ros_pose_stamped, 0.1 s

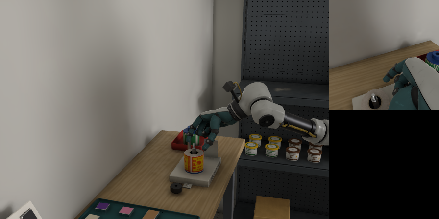R 530 -363 106, 60 24 -76, 36 -93 0, 42, tips 15 8 124, 15 85 125, 6 44 67, -10 42 59, -22 40 53. Base. Camera 861 738 589, -20 -93 -31, -98 21 -2
pose: {position: {x: 0.5299, y: -0.3628, z: 0.1059}, orientation: {x: -0.922, y: -0.174, z: -0.340, w: 0.066}}
gripper: {position: 0.0420}
thumb: {thumb_x: 0.0152, thumb_y: 0.0075, thumb_z: 0.1242}
index: {index_x: 0.0152, index_y: 0.0848, index_z: 0.1254}
middle: {middle_x: 0.0063, middle_y: 0.0443, middle_z: 0.0670}
ring: {ring_x: -0.0101, ring_y: 0.0418, ring_z: 0.0586}
little: {little_x: -0.0218, little_y: 0.0402, little_z: 0.0532}
base: {forward: 0.0000, left: 0.0000, turn_left: 0.000}

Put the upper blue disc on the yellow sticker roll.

pose: {position: {x: 0.5156, y: -0.4051, z: 0.1202}, orientation: {x: -0.928, y: -0.146, z: -0.339, w: 0.053}}
gripper: {position: 0.0416}
thumb: {thumb_x: 0.0152, thumb_y: 0.0085, thumb_z: 0.1242}
index: {index_x: 0.0150, index_y: 0.0844, index_z: 0.1254}
middle: {middle_x: 0.0063, middle_y: 0.0443, middle_z: 0.0729}
ring: {ring_x: -0.0101, ring_y: 0.0422, ring_z: 0.0617}
little: {little_x: -0.0209, little_y: 0.0393, little_z: 0.0568}
base: {forward: 0.0002, left: 0.0000, turn_left: 0.000}
